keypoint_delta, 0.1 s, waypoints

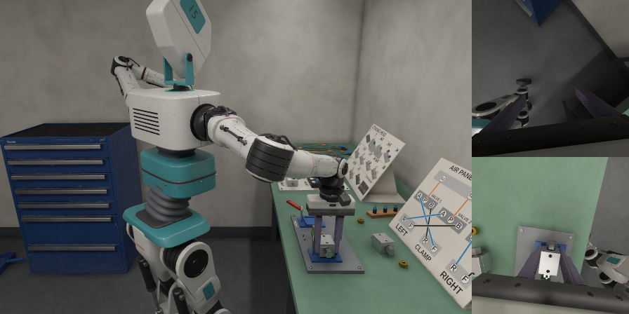R 265 548 847, -1 100 0, -100 -1 2, 44. L -244 392 1579, 0 100 0, 60 0 80, 128. Base. Camera 602, 0 29 96, 100 2 0

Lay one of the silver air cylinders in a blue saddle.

R500507501488501500512501500 L500500500501500500501501500 B500500500
